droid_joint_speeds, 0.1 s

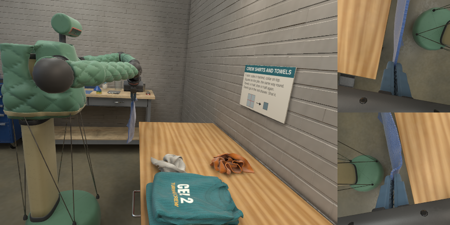R joints 96 73 -92 137 -73 64 -29, 519 -208 1148, 0 50 -86, 100 1 0, 4. L joints 109 59 -105 139 98 -79 -12, 515 193 1135, 0 -9 -100, -100 -1 0, 2. Torso joints 752. Base. Camera 542 -1461 1387, 16 96 -24, 99 -14 7

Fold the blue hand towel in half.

[0.00, 0.00, 0.00, 0.00, 0.00, 0.00, 0.00, 0.95, 0.00, 0.00, 0.00, 0.00, 0.00, 0.00, 0.00, 1.00, 0.000, 0.000, 0.000, 0.00]
